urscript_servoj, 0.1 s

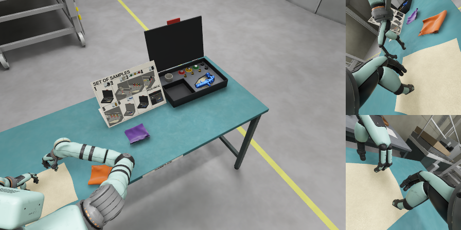R joints 47 37 -40 102 78 -77 43, 495 -55 96, -11 20 -97, 79 62 3, 36, tips 12 15 104, 18 63 105, 3 63 105. L joints 62 49 -64 115 73 -67 48, 442 47 96, 0 0 -100, -63 78 0, 36, tips 12 -15 104, 18 -64 105, 3 -64 105. Torso joints 285. Base. Camera -341 -273 1180, 57 -34 -75, -51 -86 0
servoj([0.8150, 0.6438, -0.6911, 1.7787, 1.3549, -1.3429, 0.7445]) # right
rq_move(142) # right
set_thumb([0.012, 0.015, 0.104]) # right
set_index([0.018, 0.063, 0.105]) # right
set_middle([0.003, 0.063, 0.105]) # right
servoj([1.0828, 0.8526, -1.1254, 2.0060, 1.2656, -1.1666, 0.8396]) # left
rq_move(142) # left
set_thumb([0.012, -0.015, 0.104]) # left
set_index([0.018, -0.064, 0.105]) # left
set_middle([0.003, -0.064, 0.105]) # left
set_torso([0.285])
set_base([0.000, 0.000, 0.0000])

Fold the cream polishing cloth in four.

servoj([0.8726, 0.6203, -0.7141, 1.6706, 1.4647, -1.3463, 0.5453]) # right
set_thumb([0.013, 0.015, 0.104]) # right
servoj([1.0596, 0.8893, -1.1311, 2.0403, 1.3016, -1.1148, 0.7150]) # left
rq_move(141) # left
set_index([0.018, -0.063, 0.105]) # left
set_base([0.000, 0.000, 0.0002])
